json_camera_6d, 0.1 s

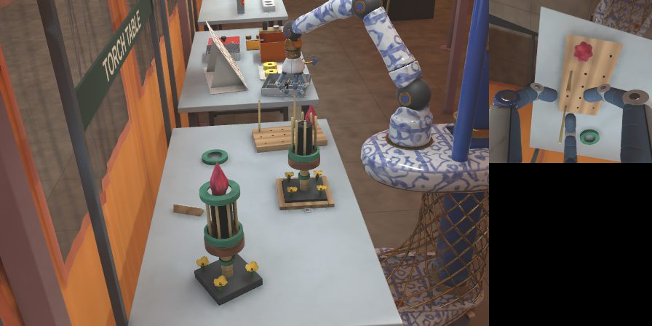R 198 -285 2128, 6 86 50, -25 50 -83, 43, tips 0 -30 133, 25 15 132, -25 15 133. Base. Camera 985, -6 -87 -49
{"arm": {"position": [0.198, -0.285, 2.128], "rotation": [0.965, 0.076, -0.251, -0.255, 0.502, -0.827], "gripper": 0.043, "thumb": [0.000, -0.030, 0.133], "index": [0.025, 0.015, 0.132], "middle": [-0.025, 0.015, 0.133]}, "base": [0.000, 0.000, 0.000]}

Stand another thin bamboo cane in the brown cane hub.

{"arm": {"position": [0.202, -0.271, 2.139], "rotation": [0.965, 0.076, -0.252, -0.255, 0.501, -0.827], "gripper": 0.036, "thumb": [0.000, -0.026, 0.133], "index": [0.021, 0.012, 0.132], "middle": [-0.021, 0.012, 0.133]}, "base": [0.000, 0.000, 0.000]}
